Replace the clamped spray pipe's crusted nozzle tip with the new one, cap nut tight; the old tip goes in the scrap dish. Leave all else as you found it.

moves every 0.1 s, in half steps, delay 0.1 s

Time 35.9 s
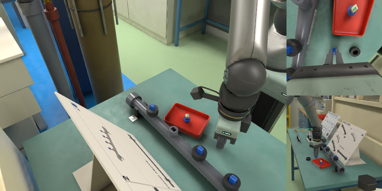C543 R546624333500600500540500591009e558499393

R482440501500516500500
R462432503500524500500
R438432507500530500500
R417438508500534500500
R410444507500534500500
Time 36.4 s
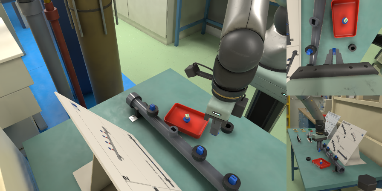C543 R537608334500600500556500583009e564494400

R413446507500532500500
R424458506500528500500
R437474506500522500500
R462500503500514500500
R483520502500510500500
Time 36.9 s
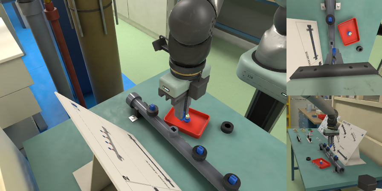C543 R515596336500600500577500564009e561495402

R494518501
R500508500
hold
hold
hold
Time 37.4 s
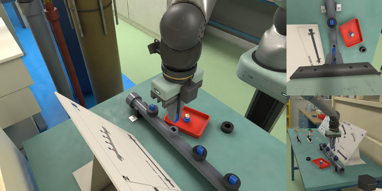C543 R513599336500600500580500560009e559497401

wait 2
R500514500
R500530500
R500534500
R499530502
R499524502
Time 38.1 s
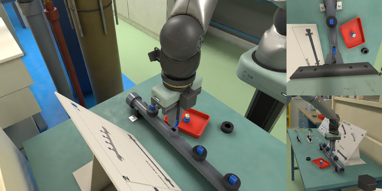C543 R513604336500600500580500560009e557499400

R500518500
R501508498
hold
hold
R500504500
R500508500
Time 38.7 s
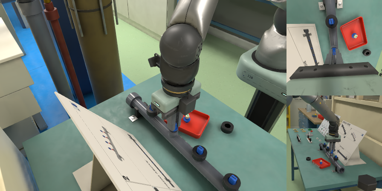C543 R513608336500600500580500560009e555500400

R500510500
R500508500
hold
hold
R500502500500500500521
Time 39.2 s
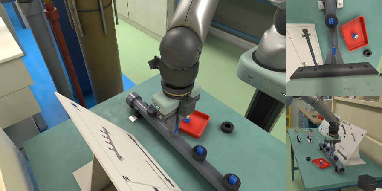C543 R513609336500600500580500560009e555501399

hold
hold
hold
R500490500500498500500
R500470500500496500500
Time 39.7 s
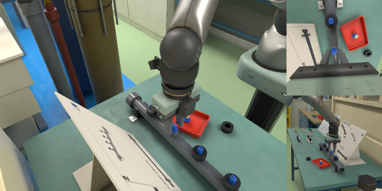C543 R513609336500600500580500561030e555501399

R510456503500486500522
R529450508500472500500
R555468518500458500500e533468532
R580500525500448500500e532472531
R593526528500444500500
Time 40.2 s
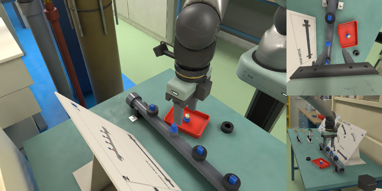C543 R522600339500600500562500579052e561495404

R600532529500444500500
R597532529500444500500
R591530527500446500500
R579532523501454498500
R560536518501462498500
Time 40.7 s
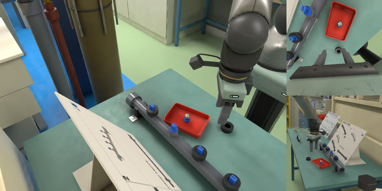C543 R548609346499600500513500599052e570488409

R537536512500470500500
R518534507500482500500
R506526502500492497500
hold
R500502500
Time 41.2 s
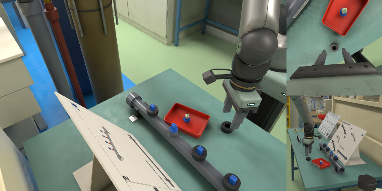C543 R555617349501600500494500600052e568490407

hold
hold
hold
R500514500
R500530500
R501538498
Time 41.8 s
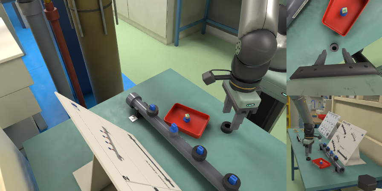C543 R555618349500600500494500600052e566491406

R501536498
R500530500
R500522500
R500512500
R500504500
